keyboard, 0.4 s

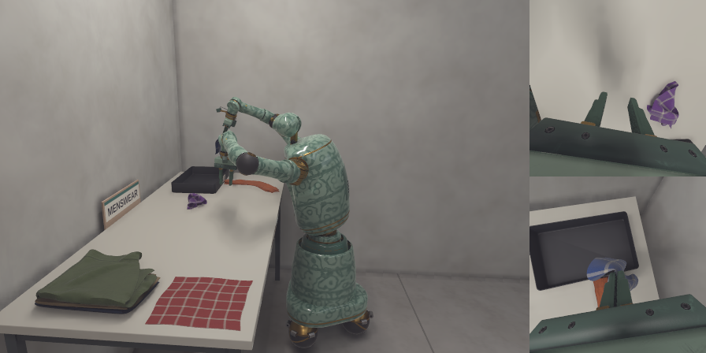R -255 363 2421, -36 91 21, 11 -18 98, 2. L -190 506 1832, -8 100 2, -96 -8 26, 38. Base. Camera 1436, 0 25 97, 100 0 0

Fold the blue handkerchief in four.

R> d26 r4 s56 k3 e1 l3 x1
